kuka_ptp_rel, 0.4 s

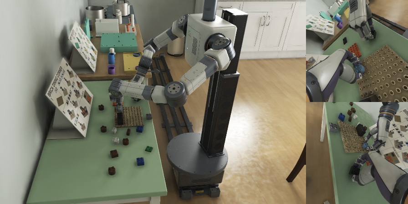R joints 36 41 -66 120 30 -64 33, 439 -69 22, 0 0 -100, 78 63 0, 26, tips 15 25 124, 23 66 125, 6 66 125, -10 41 57, -21 41 53. L joints 61 22 -73 68 96 -64 -64, 571 22 28, 2 -1 -100, 15 99 -1, 24, tips 15 -25 124, 24 -64 125, 6 -64 125, -10 -43 56, -22 -42 51. Torso joints 650. Base. Camera 807 1355 918, -27 -80 -53, -95 30 3

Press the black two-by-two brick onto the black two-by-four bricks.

R: GRIP(11.2)
R: SET_ring({ring_x -0.9, ring_y 1.2, ring_z -2.0})
R: SET_little({little_x -0.7, little_y 1.1, little_z -2.4})
L: PTP_REL {A1 0.90, A2 0.24, A3 -1.62, A4 0.01, A5 1.34, A6 0.86, A7 -0.11}
L: GRIP(31.1)
L: SET_thumb({thumb_x -2.6, thumb_y 29.4, thumb_z 7.4})
L: SET_index({index_x 1.9, index_y -14.3, index_z 3.2})
L: SET_middle({middle_x 0.5, middle_y -16.3, middle_z 5.0})
